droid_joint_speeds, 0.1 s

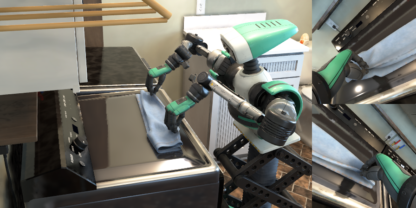R joints 135 75 -98 141 -112 78 -111, 458 -188 1007, 20 1 -98, 98 1 20, 0, tips 15 43 125, 20 55 127, 2 49 125, -13 47 121, -27 48 109. L joints 126 59 -91 134 71 -84 75, 466 134 998, 9 -1 -100, -100 0 -9, 0, tips 16 -39 124, 22 -50 126, 8 -49 125, -12 -47 122, -27 -49 109. Torso joints 164. Base. Camera 892 1421 1734, -24 -87 -43, -96 26 1

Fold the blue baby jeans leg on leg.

[0.03, -0.04, 0.06, -0.05, -0.01, -0.01, 0.00, 1.00, 0.000, 0.000, 0.000, 0.000, 0.000, 0.000, 0.000, 0.000, 0.000, 0.000, 0.000, 0.000, 0.000, 0.000, 0.000, 0.01, -0.02, 0.02, 0.01, -0.06, -0.02, 0.08, 1.00, 0.000, 0.000, 0.000, 0.000, 0.000, 0.000, 0.000, 0.000, 0.000, 0.000, 0.000, 0.000, 0.000, 0.000, 0.000, 0.000, 0.000, 0.000, 0.00]
